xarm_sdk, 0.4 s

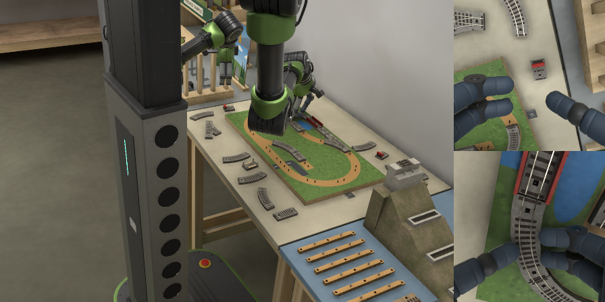R 510 90 874, 3 2 -100, -96 -26 -4, 17, tips 0 -17 129, 12 16 130, -12 16 131. L 300 271 974, 0 0 -100, 50 87 0, 28, tips 0 23 130, 12 -22 131, -12 -22 131. Base. Camera -514 -960 1663, 47 69 -55, 84 -54 4
right.set_servo_cartesian([510.1, 90.3, 874.3, -178.0, 0.8, -74.8])
right.set_gripper_position(113)
right.move_thumb(0.0, -17.5, 129.0)
right.move_index(11.5, 16.4, 130.5)
right.move_middle(-11.5, 16.5, 130.6)
left.set_servo_cartesian([299.9, 270.9, 974.2, 180.0, 0.0, 150.0])
left.set_gripper_position(189)
left.move_thumb(0.0, 23.3, 129.8)
left.move_index(11.5, -21.8, 130.9)
left.move_middle(-11.5, -21.8, 131.1)
base.move(0.0, 0.0, 0.0)

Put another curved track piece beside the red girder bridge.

right.set_servo_cartesian([510.2, 90.9, 875.4, -178.0, 0.8, -74.8])
right.set_gripper_position(160)
right.move_thumb(0.0, -21.8, 129.0)
right.move_index(11.5, 20.8, 130.6)
right.move_middle(-11.5, 20.9, 130.6)
left.set_servo_cartesian([299.8, 270.8, 974.3, 179.9, 0.1, 150.0])
left.set_gripper_position(190)
left.move_thumb(0.0, 23.4, 129.7)
left.move_index(11.5, -21.9, 130.9)
left.move_middle(-11.5, -21.9, 131.0)
